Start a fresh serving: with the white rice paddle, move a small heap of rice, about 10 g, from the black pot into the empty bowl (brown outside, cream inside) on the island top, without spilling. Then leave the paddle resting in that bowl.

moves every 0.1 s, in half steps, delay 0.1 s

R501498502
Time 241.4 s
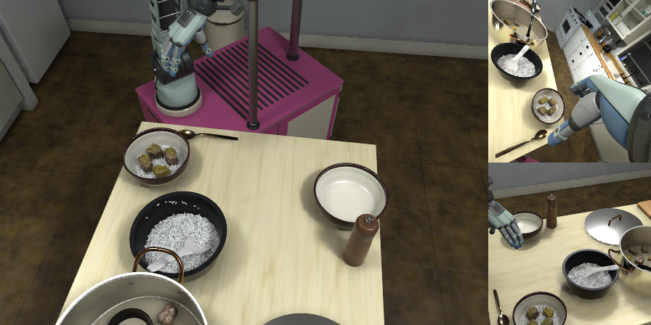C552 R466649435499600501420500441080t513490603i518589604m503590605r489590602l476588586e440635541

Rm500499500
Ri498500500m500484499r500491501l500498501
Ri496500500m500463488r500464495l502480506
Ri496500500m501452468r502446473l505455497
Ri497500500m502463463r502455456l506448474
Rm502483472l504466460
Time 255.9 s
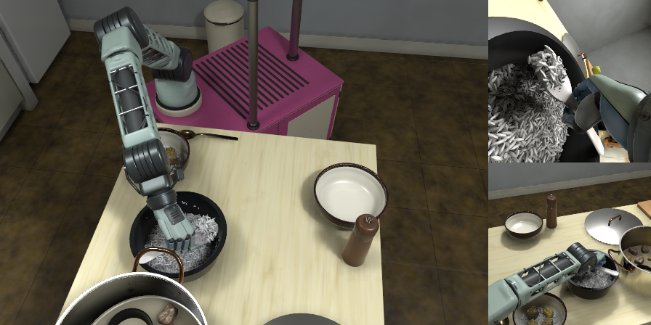C552 R458716354484593467573489432000t514532589i517542590m506537556r491535550l482534545e416663485

Ri500498499
hold
hold
hold
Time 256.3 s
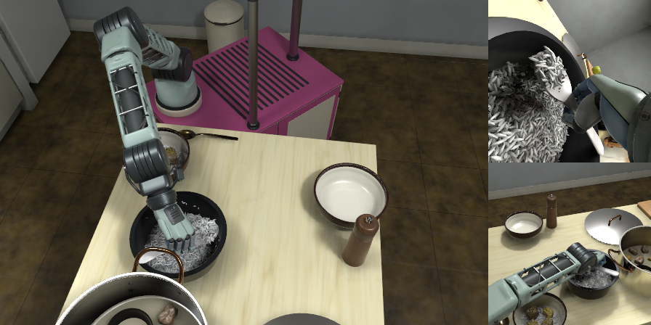C552 R458716354484593467573489432000t514532590i517542591m506537557r491535551l482534546e416663485

hold
hold
Rt500502499i500498499l500500501
Rt501505498i501495498
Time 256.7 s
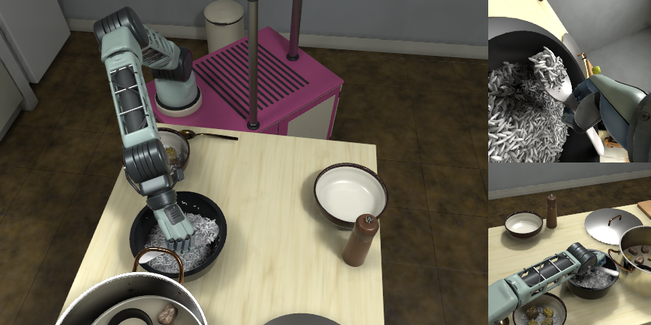C552 R458716354484593467573489432000t514532590i517542591m506537557r491535551l482534546e416663485

Rt501507497i501494497m500501498r500500499l500500499
Rm500500498r500501498
Rt501506497m500500498
Ri501494496m500500498r500501498l500501498
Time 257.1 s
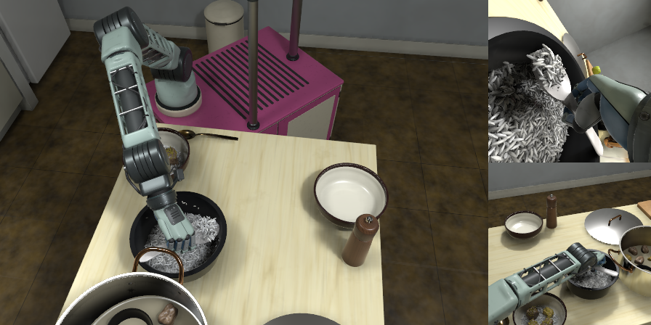C552 R458716354484593467573489432000t514533590i517541591m506537555r491535550l482534545e416663485

Rr500501498
Rm500501498
hold
hold
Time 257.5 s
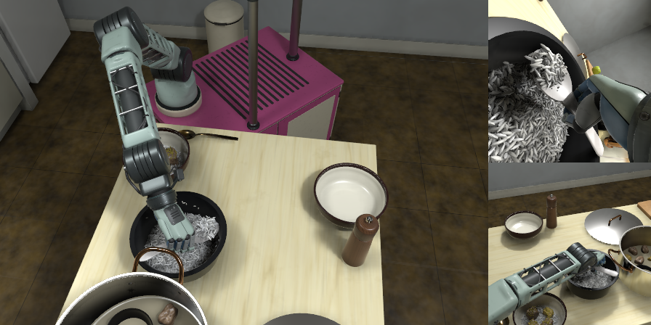C552 R458716354484593467573489432000t514533590i516541592m506537554r491536548l481535543e416663485

Rt502506497i501495496r500500499l500500499
Rt501502499i500498498
Rm500499502r500499501l501500501
Rt501501499i500499499m500499503r500499503l501499502
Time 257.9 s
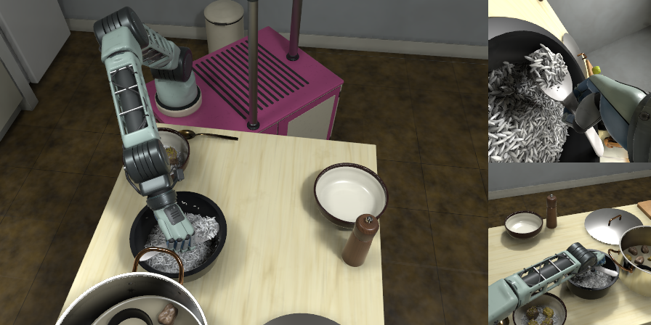C552 R458716354484593467573489432000t514533590i517541591m506538553r491536547l481535543e416663485

Rm500499503r500499503l501499503
Rm500500503
hold
Rr500500501
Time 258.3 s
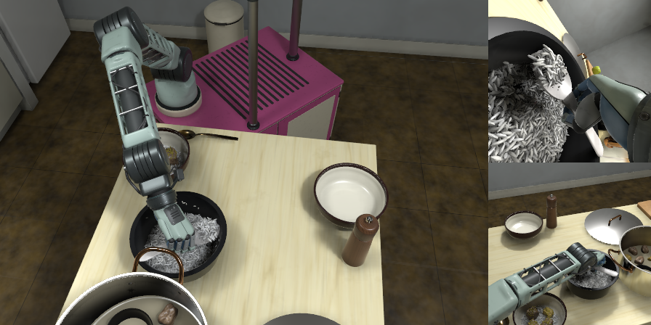C552 R458716354484593467573489432000t514532590i517542591m506537556r492535550l482534545e416663485

hold
hold
hold
hold
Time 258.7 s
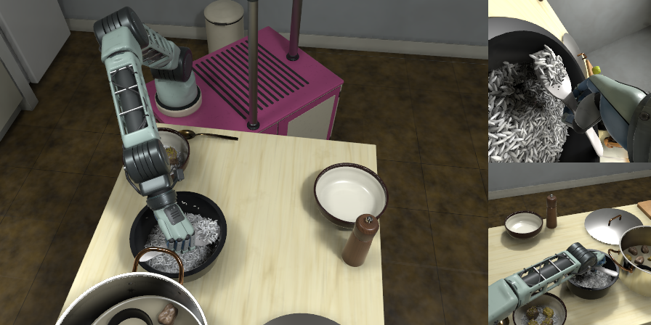C552 R458716354484593467573489432000t514532590i517542591m506537557r492535551l482534546e416663485

hold
Rt501504499i500496498l500500501
Rt501506497i501494496m500500499r500500499l500500499
Rt501507497m500500498r500500498
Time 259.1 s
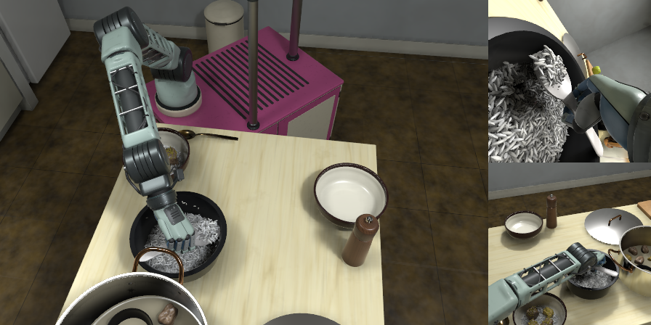C552 R458716354484593467573489432000t514532590i517542591m506537557r492535551l482534546e416663485

hold
Rt501506497m500500498r500501498l500501498
Rm500500498r500501498
hold
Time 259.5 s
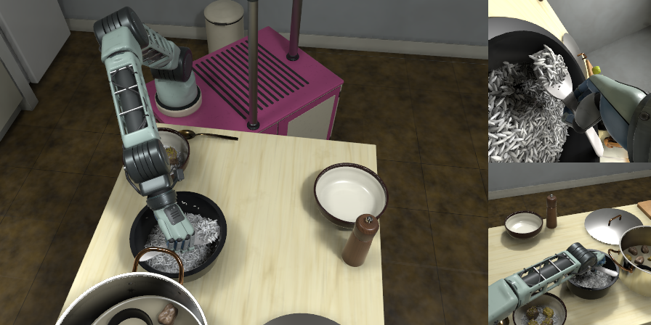C552 R458716354484593467573489432000t514533590i516541591m506537555r492535549l482534544e416663485

Rm500501498
Ri501495497
Rt500501499i500499499
Rm500499502r500499501l501500501
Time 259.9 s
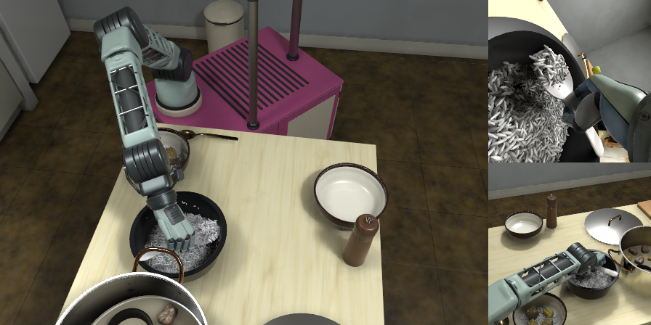C552 R458716354484593467573489432000t514533590i516541591m506538553r492536547l482535543e416663485

Rm500499503r500499502l501499502
Rm500499503
Rm500500503r500499502
Rl500500501
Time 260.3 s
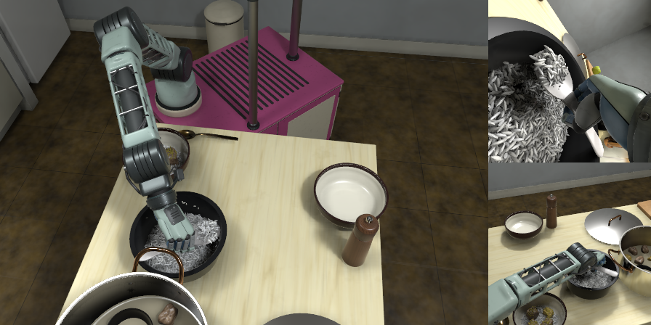C552 R458716354484593467573488432000t514532590i516542591m506537555r492535549l482534545e416663485

hold
Rt501503499i501497499r500500501l500500501
Rt501506497i501495497m500500499r500501500l500500499
Rt501507497i501494496m500500498r500501498
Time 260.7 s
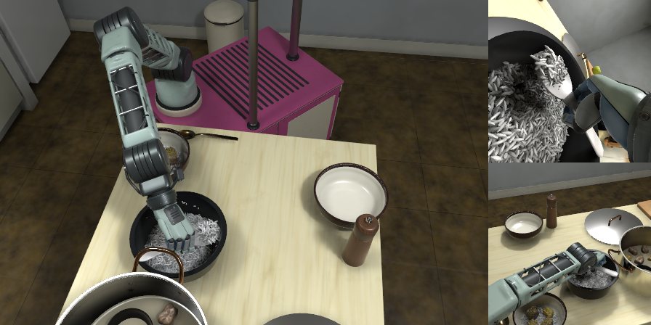C552 R458716354484593467573488432000t514532590i516542591m506537557r492534550l482534546e416663485

Rt501505498i500495497
Rt501506498m500500498l500501498
Rt501506497m500501498r499501498
Ri498495497
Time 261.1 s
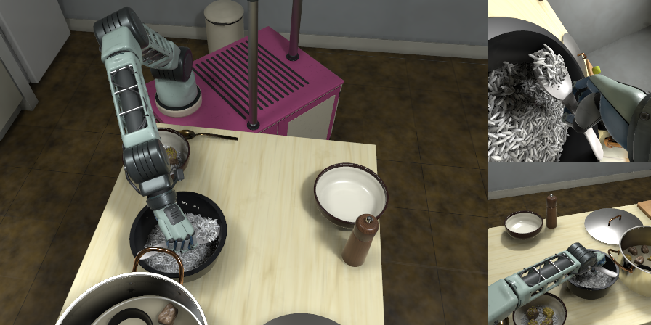C552 R458716354484593467573489432000t514533590i520541591m506537555r492535549l482534544e416663485

Ri497496497
Ri498495497
Ri501494496
hold
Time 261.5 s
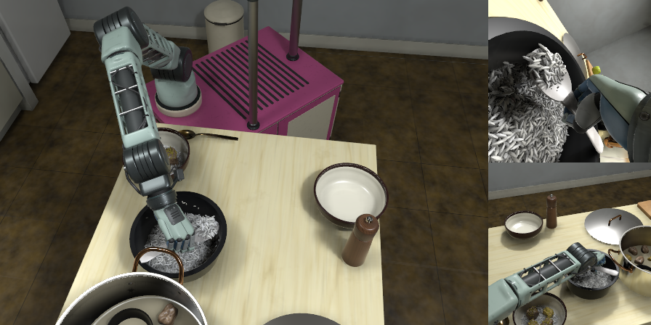C552 R458716354484593467573489432000t513533590i517542591m506538553r491536547l482535543e416663485

hold
hold
Rt502501499i500498498m500500499r500500499
Rm500499501r500499501l501500501
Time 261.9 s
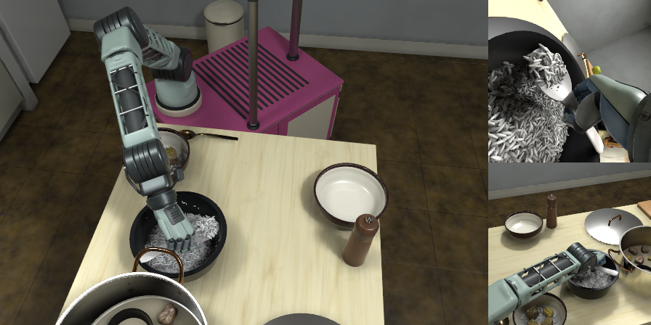C552 R458716354484593467573489432000t513533590i517541591m506538553r491536547l482535543e416663485

Ri500499499m500499502r500499502l501499502
Rt501502499m500499503r500499503
Rm500500503l500499502
hold
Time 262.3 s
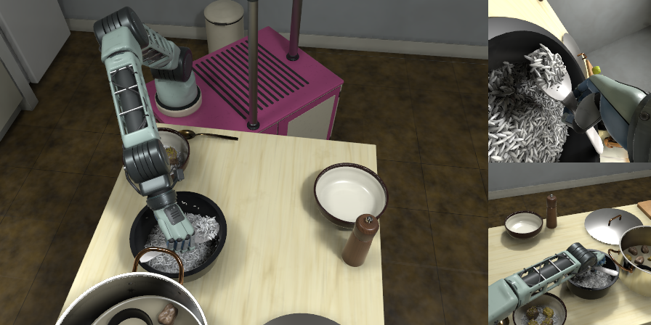C552 R458716354484593467573489432000t514532590i517542591m506537555r491535549l482534545e416663485

hold
hold
Rr500500501
hold
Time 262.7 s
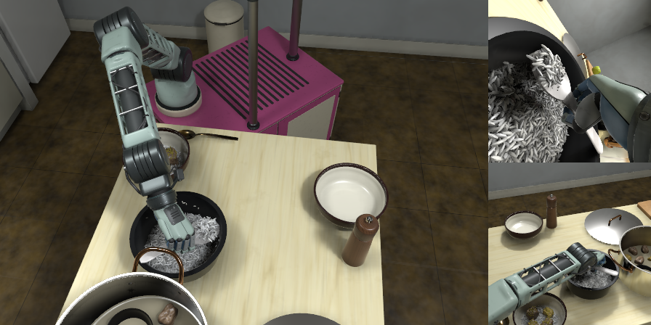C552 R458716354484593467573489432000t514532590i517542591m506537557r491535550l482534546e416663485

hold
hold
hold
hold
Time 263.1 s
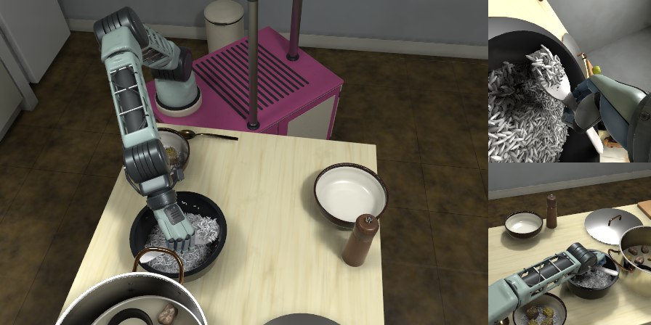C552 R458716354484593467573489432000t514532590i517542591m506537557r491535551l482534546e416663485

hold
hold
hold
hold
